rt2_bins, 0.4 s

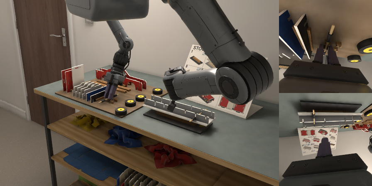R 318 -19 181, 62 55 -56, -67 75 0, 0. L 170 428 35, -46 -20 -87, 40 -92 0, 18. Base. Camera -360 -893 610, 44 82 -37, 88 -47 0

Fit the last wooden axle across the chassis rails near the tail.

0 128 128 128 128 128 128 254 128 128 128 128 128 128 255 128 128 128
